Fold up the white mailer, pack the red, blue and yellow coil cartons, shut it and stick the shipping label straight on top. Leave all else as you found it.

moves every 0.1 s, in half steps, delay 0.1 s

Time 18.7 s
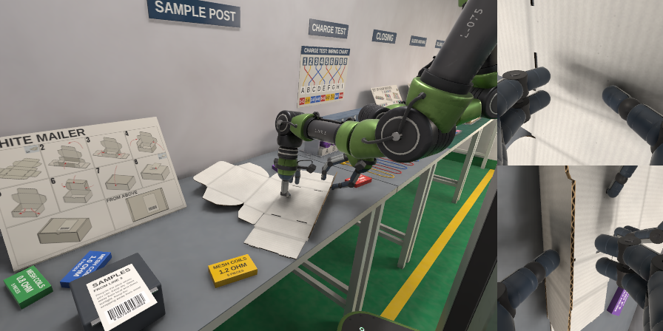C521 R565587452433572518430431519030t500474646i512521646m488521646e673525454 L536597455520588544462548421044t500527644i512466647m488466647e578528373

R436524529t500508498 Lt500510503
R451522524t500509498 L506516503503500496500t500512503
Lt500514503
Lt500515503
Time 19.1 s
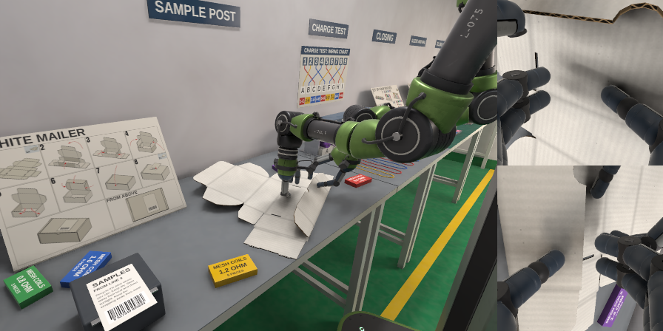C521 R557589456434573518430431519025t500479645i512521646m488521646e666527452 L536597455520587545462549421045t500528644i512466647m488466647e577527373

Lt500516503
Lt500517503
R484506507502500502500 Lt500518503
Rt500503501 Lt500519503
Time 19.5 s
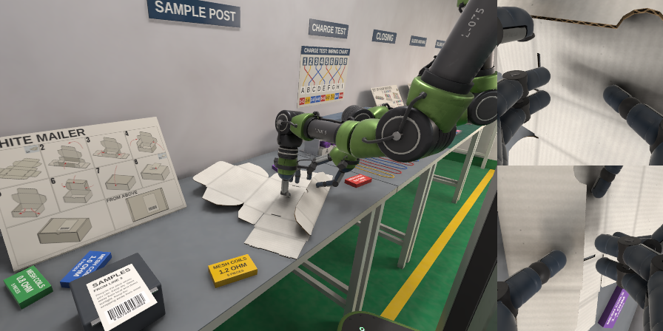C521 R557590456434573518430432519025t500479644i512521646m488521646e666527452 L536597456520587545462549422047t500530645i512466647m488466647e577527373

Lt500520502
Lt500521502
R487504506t500498501i500504500m500504500 L504522499t500522501i500499500m500499500
R509492497t500487501i500512500m500512500 L506520503t500532499i500491500m500491500
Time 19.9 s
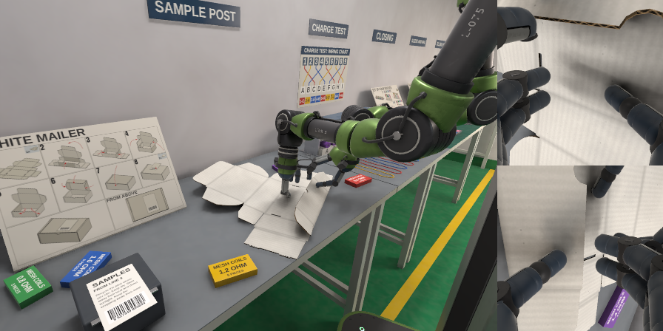C521 R557589456434573518429432519024t500479645i512521646m488521646e666527452 L537597456520587545462549422048t500531645i512466647m488466647e577527373

R537480488501498504500t500476501i500520500m500520500 L507518505t500544496i500483500m500483500
R569474480t500464499i500525500m500525500 L507518505t500554491i500476499m500476499
R587468479500496502500t500458496i500526500m500526500 L508518503t500561486i500474499m500474499
R574446495500490502500t500475498 L504522499t500559484
